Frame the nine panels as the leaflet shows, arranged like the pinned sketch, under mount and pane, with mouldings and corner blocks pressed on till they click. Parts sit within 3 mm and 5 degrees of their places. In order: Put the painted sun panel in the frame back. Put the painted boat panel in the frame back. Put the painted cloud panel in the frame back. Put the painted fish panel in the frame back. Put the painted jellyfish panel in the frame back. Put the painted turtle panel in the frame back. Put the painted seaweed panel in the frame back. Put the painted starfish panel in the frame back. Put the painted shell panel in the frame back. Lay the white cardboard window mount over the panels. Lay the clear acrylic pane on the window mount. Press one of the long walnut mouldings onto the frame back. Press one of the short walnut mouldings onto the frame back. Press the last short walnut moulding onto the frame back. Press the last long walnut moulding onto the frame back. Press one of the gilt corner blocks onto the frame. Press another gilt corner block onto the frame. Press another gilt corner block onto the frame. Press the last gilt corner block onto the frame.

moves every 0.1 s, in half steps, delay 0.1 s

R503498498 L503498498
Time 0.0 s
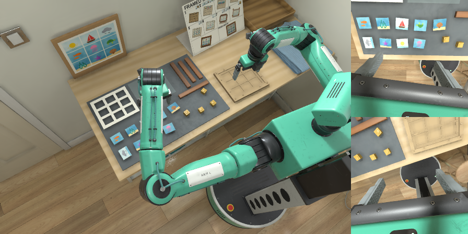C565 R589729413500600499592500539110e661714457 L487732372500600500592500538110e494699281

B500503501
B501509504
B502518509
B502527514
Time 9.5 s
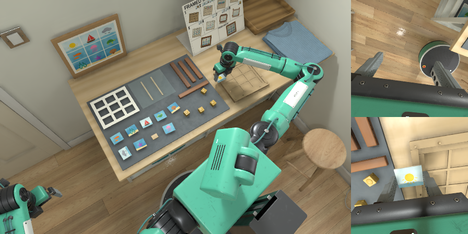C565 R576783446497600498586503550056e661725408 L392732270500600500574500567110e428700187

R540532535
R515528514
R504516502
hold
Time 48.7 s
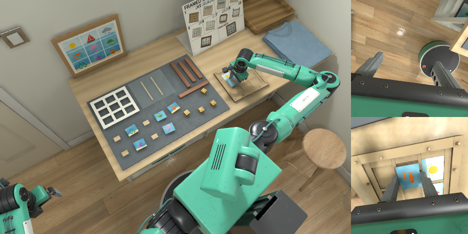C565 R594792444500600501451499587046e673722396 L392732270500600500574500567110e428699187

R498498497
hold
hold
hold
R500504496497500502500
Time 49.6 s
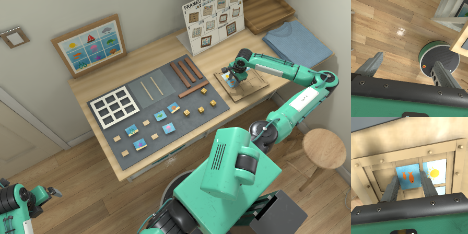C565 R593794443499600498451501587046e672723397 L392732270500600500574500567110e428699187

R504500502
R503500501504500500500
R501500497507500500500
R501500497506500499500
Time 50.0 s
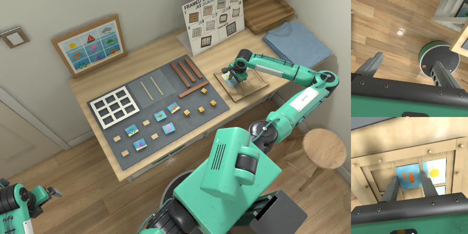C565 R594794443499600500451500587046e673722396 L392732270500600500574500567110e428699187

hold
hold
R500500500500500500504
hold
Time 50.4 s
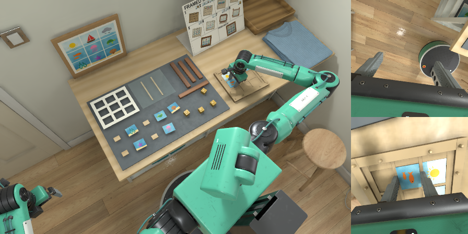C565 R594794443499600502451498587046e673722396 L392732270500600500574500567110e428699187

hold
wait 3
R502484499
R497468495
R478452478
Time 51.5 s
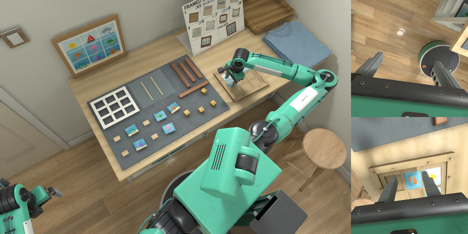C565 R584783436499600502452498588053e670723399 L392732270500600500574500567110e428699187

R418500433
R416500431498502501500e436510560
R416498431498502501503e428506560
R418498433
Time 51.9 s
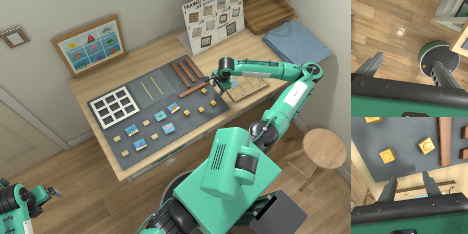C565 R565783421500600501453499588055e658725411 L392732270500600500574500567110e428699187

R419500432
R419498432
R418498433498502501500
R418500433e386510543
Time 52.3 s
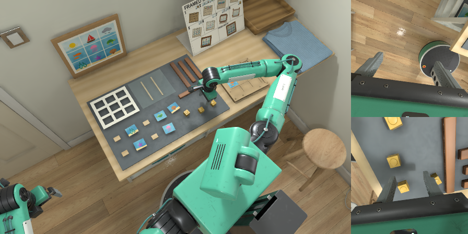C565 R547783407500600501453499588058e638728424 L392732270500600500574500567110e428699187

R418500433e379506536
R418498433e374508527
R419498432e373508518
R420498434498502501500e374506508
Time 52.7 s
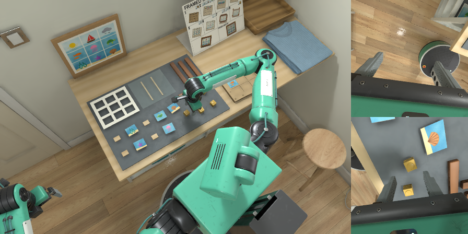C565 R527783392500600501454499589058e611730433 L392732270500600500574500567110e427699187

R419498435
R422504437
R431512444
R456518461
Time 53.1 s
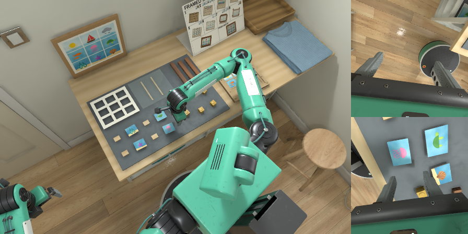C565 R509783378500600500455500589058e583732433 L392732270500600500574500567110e428699187

R480520482
R496512493
hold
hold
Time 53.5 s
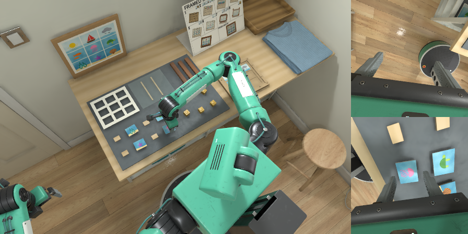C565 R502787372500600500455500589058e573735431 L392732270500600500574500567110e428699187

hold
R503500501
hold
R504500502
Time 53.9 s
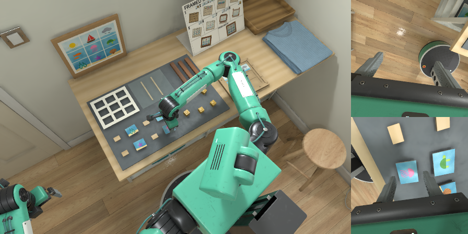C565 R502787372500600500455500589058e573735431 L392732270500600500574500567110e428699187

hold
R503498501500502500500
hold
hold
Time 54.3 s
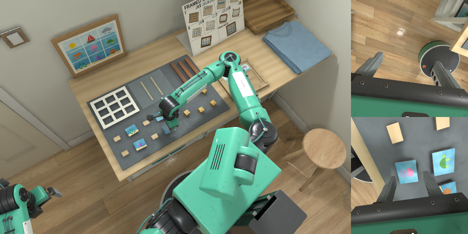C565 R502787372500600500455500589058e574735431 L392732270500600500574500567110e428699187

R504510495
R504522491500502500500
R503524493
R502520496
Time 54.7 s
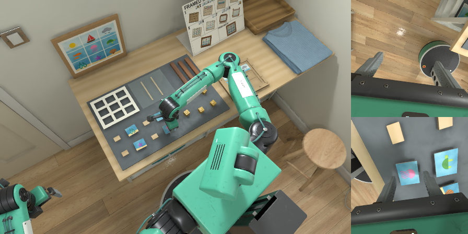C565 R502790371500600500456500590058e573736431 L392732270500600500574500567110e428699187

R503512498
R503504501
hold
R503498501500502500486
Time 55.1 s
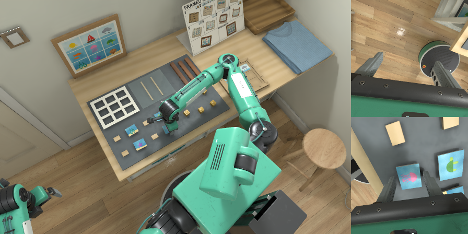C565 R502793371500600500456500590058e573738431 L392732270500600500574500567110e428699187

hold
hold
hold
hold
hold
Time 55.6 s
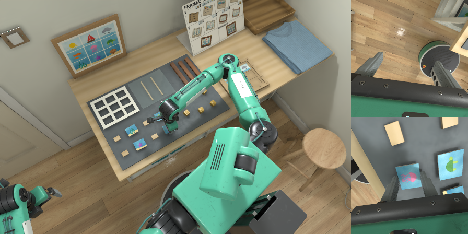C565 R502793371500600500457500590046e573738431 L392732270500600500574500567110e428699187

hold
R502498499
hold
hold
R502498499
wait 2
R503484501
R508468505
R527458518e532470511
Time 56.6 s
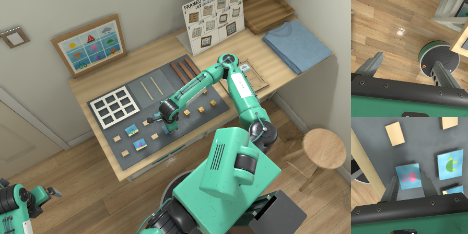C565 R502792371500600500457500590046e573737431 L392732270500600500574500567110e428699187

R549454536500498500500
R568466550
R580486559
R585496563500498500500
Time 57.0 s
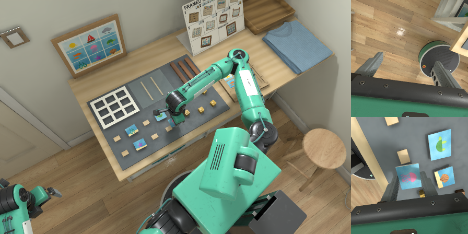C565 R512783378500600500456500590046e586731433 L392732270500600500574500567110e428699187

R585498563
R584500562
R584500562
R583498564e617484469
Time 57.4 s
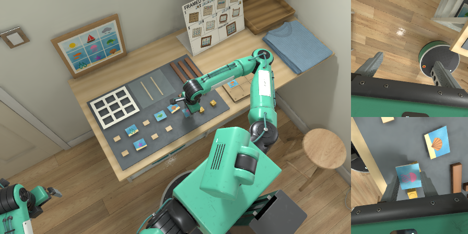C565 R530783392500600500455500590046e614730432 L392732270500600500574500567110e428700187

R583498564502498499500e613482462
R582500563
R584500562
R584500562500498500500
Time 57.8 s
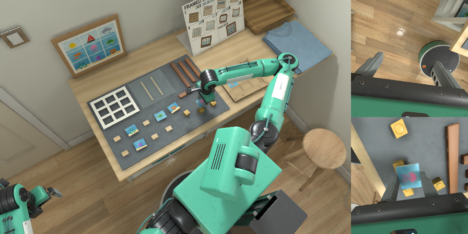C565 R549783406500600500455500589046e640727423 L392732270500600500574500567110e427699187

R582498563
R582498563
R582498563
R582498563502498499500
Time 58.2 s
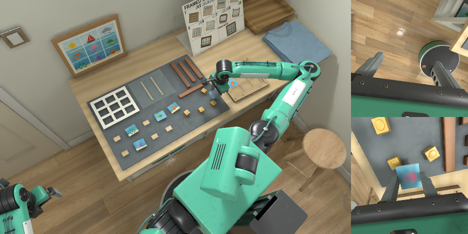C565 R567783420500600500454500589046e660725410 L392732270500600500574500567110e427699187

R582498563
R584498562e541494456
R584500562e536498459
R582500563500498500500e529500466
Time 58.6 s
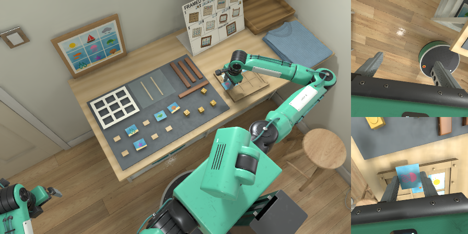C565 R586783434500600500453500588046e671722398 L392732270500600500574500567110e428699187

R579504562
R573520554
R560534545
R537536527
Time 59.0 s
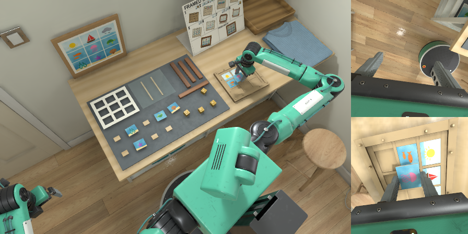C565 R603785448500600500452500588046e676722391 L392732270500600500574500567110e428699187

R514530508
R503516501
hold
hold
